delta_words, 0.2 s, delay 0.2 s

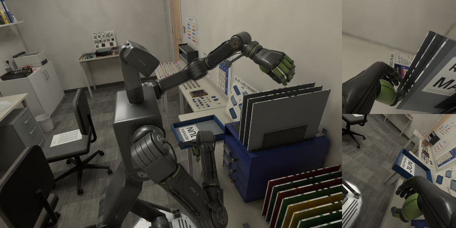R 59 721 776, 0 100 1, -15 -1 99, 32, tips 15 23 124, 21 70 126, 4 71 125, -13 71 122, -27 73 109. L 383 312 703, 61 78 -15, -16 30 94, 18, tips 15 -31 124, 21 -64 126, 4 -63 125, -12 -64 121, -28 -66 109. Base. Camera 834, -5 50 86, 99 10 0

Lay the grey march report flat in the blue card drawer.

R left 1 away 1 close 1m500500500l500500500 L down 14 away 2 tipaway 0 close 1t500500500i500501500m500500500r500500500l500500500 B500500500
